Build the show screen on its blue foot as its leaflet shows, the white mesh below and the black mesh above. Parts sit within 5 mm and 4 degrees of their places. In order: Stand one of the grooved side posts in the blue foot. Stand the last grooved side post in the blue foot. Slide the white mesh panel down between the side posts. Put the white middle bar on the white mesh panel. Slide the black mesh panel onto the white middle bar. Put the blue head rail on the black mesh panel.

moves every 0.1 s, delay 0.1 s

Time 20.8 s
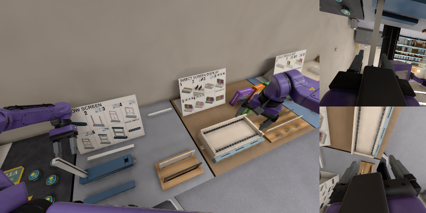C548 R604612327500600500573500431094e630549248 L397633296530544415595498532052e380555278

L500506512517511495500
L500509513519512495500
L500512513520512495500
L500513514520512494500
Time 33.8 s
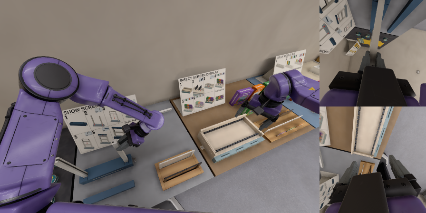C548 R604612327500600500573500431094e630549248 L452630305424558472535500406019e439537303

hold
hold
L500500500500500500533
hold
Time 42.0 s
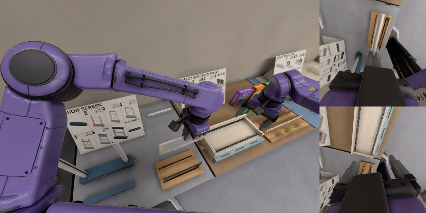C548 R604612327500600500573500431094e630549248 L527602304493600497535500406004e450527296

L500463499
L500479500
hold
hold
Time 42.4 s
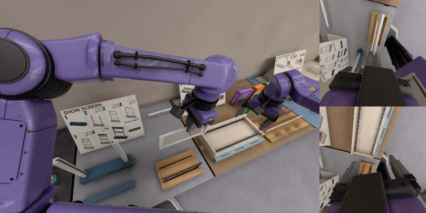C548 R604612327500600500573500431094e630549248 L527588304493600497535500406004e449522292

hold
hold
B500500503
B501500512
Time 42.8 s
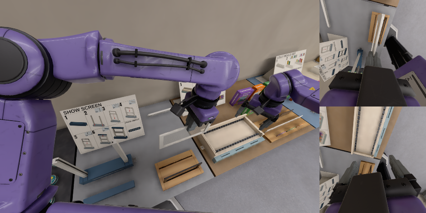C548 R604612327500600500573500431094e630549248 L527587304492600497535500406004e449522291

B503500525
R498500501 L498500501 B504500539
R497500503 B505500551
B507500561
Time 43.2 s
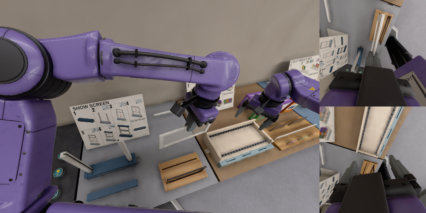C548 R604612327500600500573500431094e629549248 L527587304492600497535500406004e449521292

B508500568
L498499500 B508500573
B508501576
R499499500 B508501577
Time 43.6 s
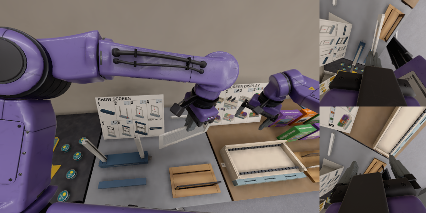C548 R604612328500600500573500431094e629549248 L527587304492600497535500406004e449521291

B508501574
B508501570
B507500563
B506500554
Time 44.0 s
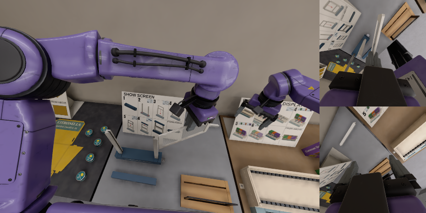C548 R604612328500600500573500431094e630549244 L527587304492600497535500406004e451521292

R501500498 L501500499 B505500543
B503500532
B502500519
R501499498
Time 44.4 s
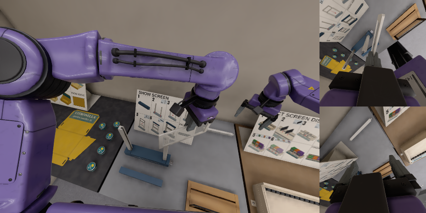C548 R604612328500600500573500431094e630549248 L527587304493600497535500406004e449521291

R502500498 L502499498
hold
R501500499
hold
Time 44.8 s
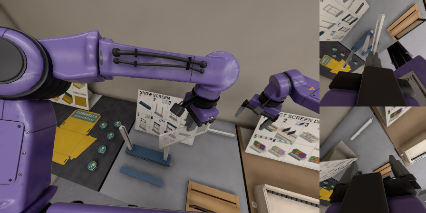C548 R604612327500600500573500431094e630549248 L527587304492600497535500406004e449521291

hold
L496500501500501500500
L491500503500504499500
L477499508499509498500
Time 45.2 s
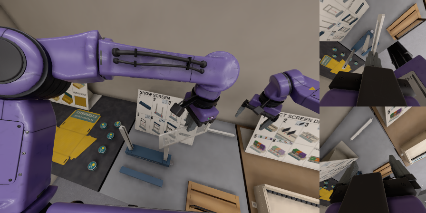C548 R604612327500600500573500431094e630549248 L526587304493600497534500406004e448521292

L463498512499515498500
L451496513499519497500e448509508
L446495511499521498500e444512506
L446495508499521499500e446513502
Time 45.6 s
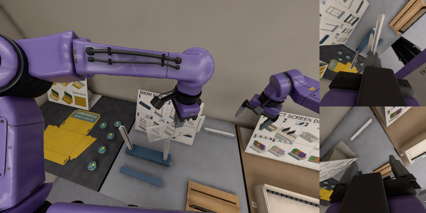C548 R604612327500600500573500431094e630549248 L513586308496600498516498401004e433524294

L449497506500522501500e451513499
L452501506501522502500e456513498
L454506508502521503500e460515498
L457512510501519503500
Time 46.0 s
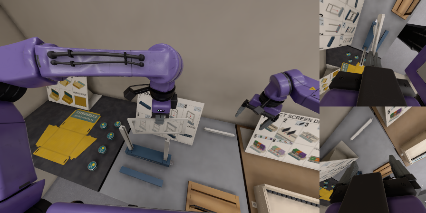C548 R604612327500600500573500431094e630549248 L497586311495600499492499400004e417528294

L460515511501518503500
L468514510501514502500
L478510507501510502500
L488506504
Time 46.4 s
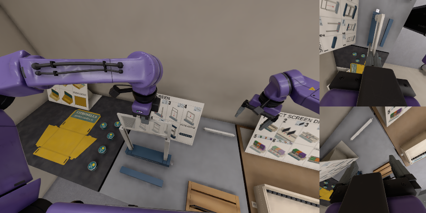C548 R604612327500600500573500431094e630549248 L487591313493600502476500403004e410533293

hold
hold
hold
hold
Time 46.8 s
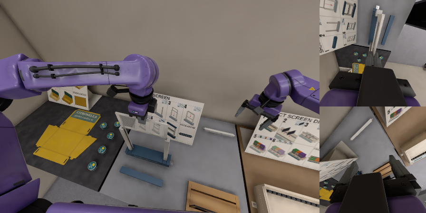C548 R604612327500600500573500431094e630549248 L484592314491600502473500404004e407534293

hold
L500501499500501499500
L500503499
L500504499
L500505500
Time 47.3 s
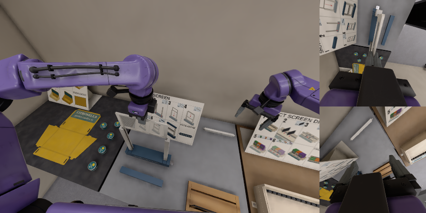C548 R604612327500600500573500431094e630549248 L484592314492600502472500404004e407535293

L500505500
L500505500
L500505500
L500506500
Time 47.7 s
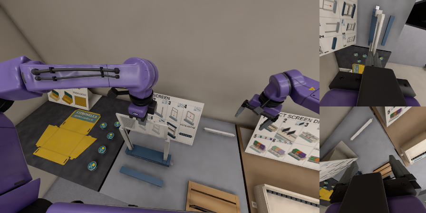C548 R604612327500600500573500431094e630549248 L484594314492600502472500404004e407536293

L500507500
L500507500
hold
hold
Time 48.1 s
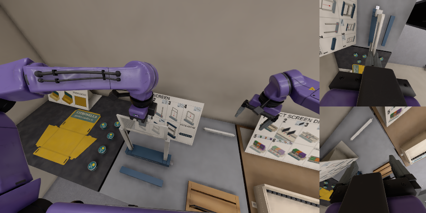C548 R604612327500600500573500431094e630549248 L484596314492600502472500404004e407536294

hold
hold
L499503499e499505502
L499508500
L500518500
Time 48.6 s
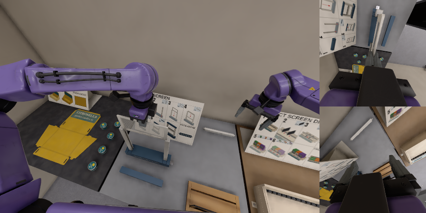C548 R604612327500600500573500431094e630549248 L484597314492600502472500404004e407538295

L500526500
L500536500
L500542500e499522510
L500546499e500525511
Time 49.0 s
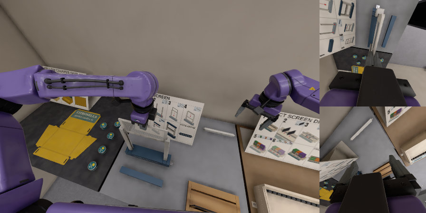C548 R604612327500600500573500431094e630549248 L484604314492600502472500404004e407540296

L500548499e499526511
L500548499e501526511
L500549500e502526510
L500549500e504527510
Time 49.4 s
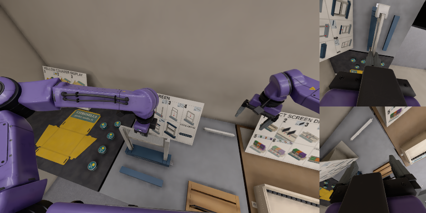C548 R604612327500600500573500431094e630549248 L484621314492600502472500404004e408551301

L500549500e504528509
L500548499e504527508
L500548499e504527507
L499546499e505526506
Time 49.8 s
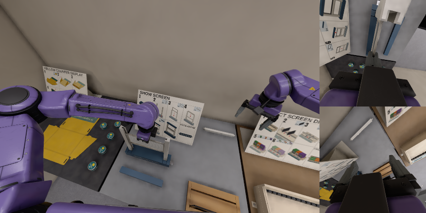C548 R604612327500600500573500431094e630549248 L484637314492600502472500404004e409560304

L499542500e505523505
L499536500e505520504
L500528500e504516503
L500520499e502513501
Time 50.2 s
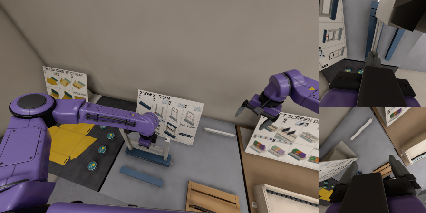C548 R604612327500600500573500431094e630549248 L484651314492600502472500404004e411567305

L500513499
L500508500
L500504500
L500503500
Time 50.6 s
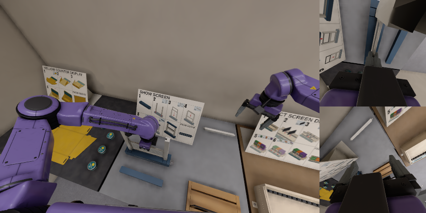C548 R604610327500600500573500431094e630549248 L484654314492600502472500404004e411568305

L500503500
hold
hold
L500501500500500500532
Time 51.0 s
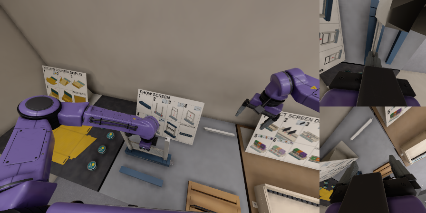C548 R604610327500600500573500431094e630549248 L484655314492600502472500404004e411568306

hold
L500500500
hold
hold
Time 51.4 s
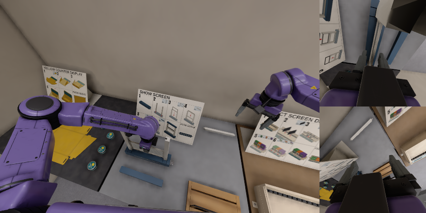C548 R604610327500600500573500431094e630549248 L484655314492600502472500404036e411568306

hold
L500499500
L499496500
L499491500
L500482500
L500475500
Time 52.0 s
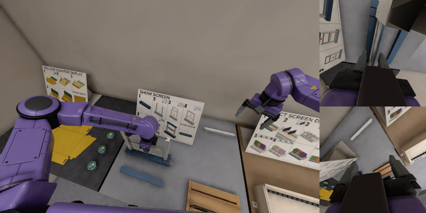C548 R604610327500600500573500431094e630549248 L484654314492600502472500404036e411567305

L500474499
L500478499e495489497
L500486500
hold
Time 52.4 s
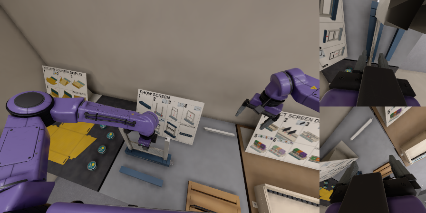C548 R604610327500600500573500431094e630549248 L484645314492600502472500404036e410562304

hold
hold
hold
R499499501 L500493500
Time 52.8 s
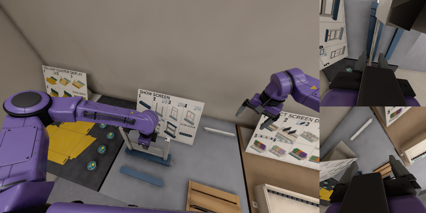C548 R604610327500600500573500431094e630549248 L484644314492600502472500404036e410562304

R498499502500502500460 L500484500
R497501506500505499460 L500467500
R498505510500509499467 L500453500e494474492
R506517517500514499500 L500440500e492468489
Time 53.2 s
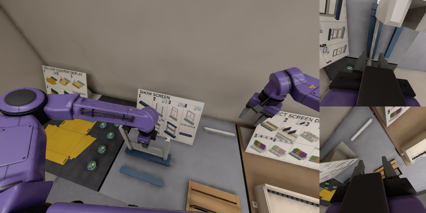C548 R604611329501600500570500429054e629548249 L484638314492600502472500404036e409559304

R515530522501519498500 L500434499e494468488
R522541526501522498500 L500431500
R525547527501524498500 L500431500
R521549527501524499500 L498432501
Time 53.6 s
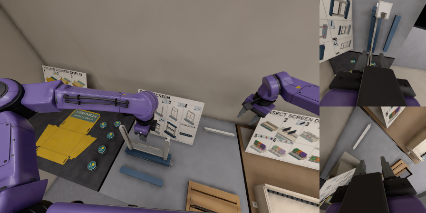C548 R609622337503600499551498414046e627549257 L484614314493600503472501404036e407546299

R515551526501524500500 L494435500e495470482
R505553526501524501500 L485443501e488478480
R497554526501525502500 L474453502e480487479
R490555525501525503500 L459467505
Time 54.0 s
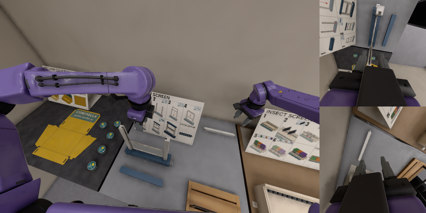C548 R612639345502600498527498404046e622554268 L480595315493600503472501404036e403537292

R487556525502525504500 L447479506
R486556522502524505500 L437488507
R487557519502524505500 L432493508e454521465
R490558514502524505500 L430496508e456526464
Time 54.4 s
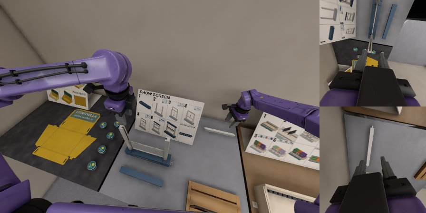C548 R608657353497600499499499400046e617564278 L462589317493600503472501404036e390540282

R494557509501523504500 L430497508e460528463
R497549505501520504500 L430497508e465528462
R499537502501515503500 L429497508e470527462
R500522500 L429498508e474529464
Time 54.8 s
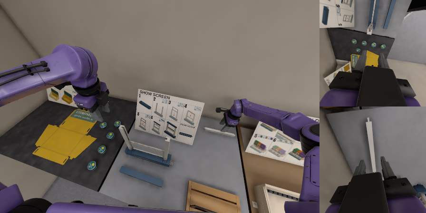C548 R607672355493600501478499402046e613572283 L443588319493600503472501404036e380547273

L429497507
R500503500501502500500 L431498507
L435498507
L447499506
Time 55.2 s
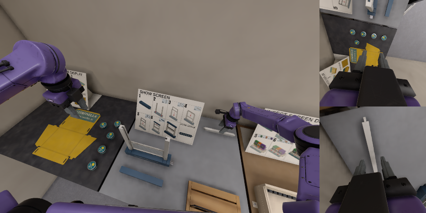C548 R607676355492600502473500404046e613575283 L421587322493600502472500404036e372556262

L462499504
L478500502
L489500501
hold
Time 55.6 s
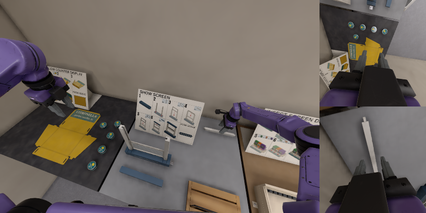C548 R607676355492600502473500404046e613575283 L408587323493600502472500404036e370561256

hold
hold
hold
R500505500
R500510499
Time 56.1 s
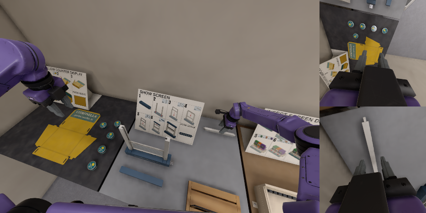C548 R607676355492600502473500404046e613575283 L408587323492600502472500404036e370561256

R501518499
R501522499
R501523499
R500520500
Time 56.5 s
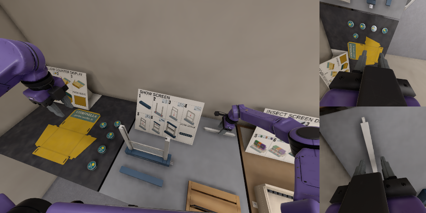C548 R607682355492600502473500404046e611580284 L408587323492600502472500404036e370561256

R500514500
R501510500
hold
R500503500
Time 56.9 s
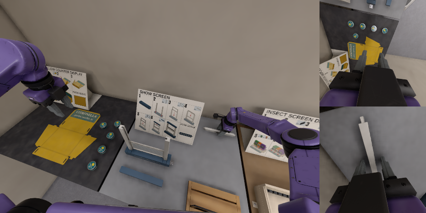C548 R607686355492600502473500404046e609582285 L408587323492600502472500404036e370561256

hold
hold
hold
R500500500500500500460
R500500500500500500460
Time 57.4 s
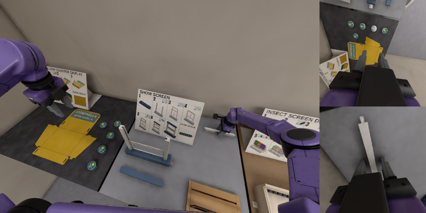C548 R607687355492600502473500404046e609583285 L408587323492600502472500404036e370561256

R500500500500500500462
hold
R500499500
R500496500
R500492500
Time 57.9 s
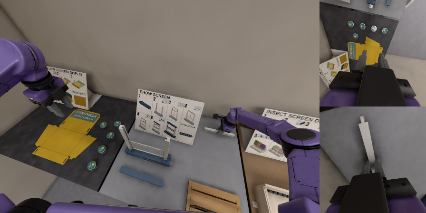C548 R607686355492600502473500404015e609583285 L408587323492600502472500404036e370561256

R500482500
R500474499
R500471499
R500474499
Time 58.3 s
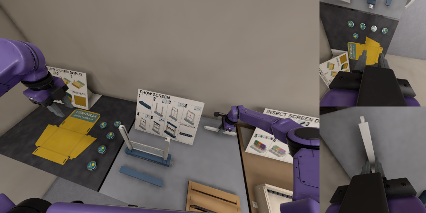C548 R607681355492600502473500404015e611580284 L408587323492600502472500404036e370561256

R500483500
R500491500
hold
hold
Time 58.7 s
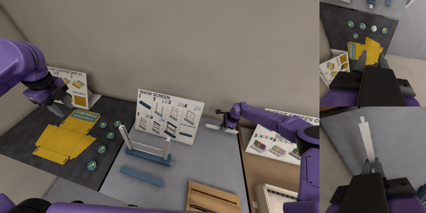C548 R607675355492600502473500404015e613575283 L408587323492600502472500404036e370561256

hold
R498493496
R496485492
R491470485
R487456479
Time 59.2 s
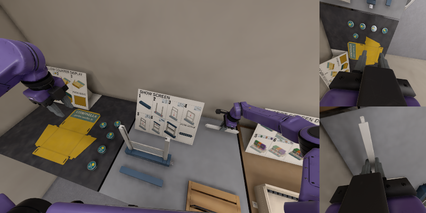C548 R606673353492600502473500404015e616572280 L408587323492600502472500404036e369561256

R481447474
R475444471
R467447472499501500500
R459451474
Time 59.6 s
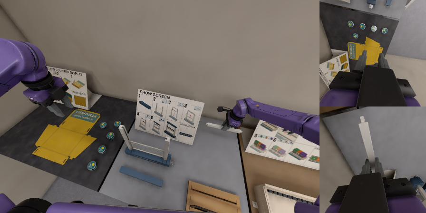C548 R600656345492600503472501404015e623561271 L408587323492600502472500404036e369561256

R451457477
R444461480
R440464481499501500500
R437465482
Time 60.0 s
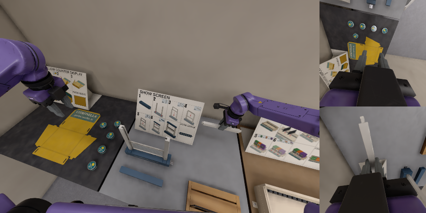C548 R587644339492600503472501404015e624556267 L408587323492600502472500404036e369561256

R437466482
R437467482
R436468482
R435470483
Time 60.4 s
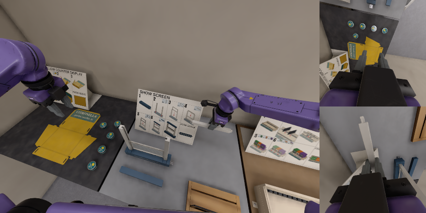C548 R567633333492600503471500404015e620550270 L408587323492600502472500404036e370561256

R434473484
R433475485500500501500
R432476486
R431478487
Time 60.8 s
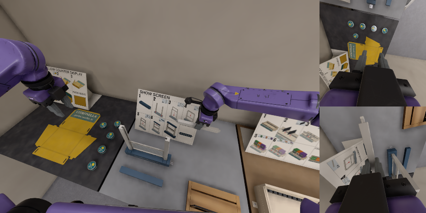C548 R546624328493600502471500404015e612543277 L408587323492600502472500404036e370561256

R431478487
R431479487500499501500
R431479488
R430480487
